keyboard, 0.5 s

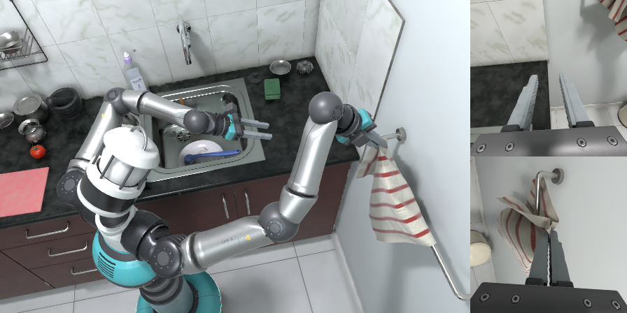R 282 782 575, 65 75 12, 74 -66 13, 2. L 14 958 778, 88 45 15, 17 0 -99, 34. Camera 1394, -7 81 58, 100 9 0

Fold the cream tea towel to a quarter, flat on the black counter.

R> a65 r20 w19 i12 q2 l3 x2
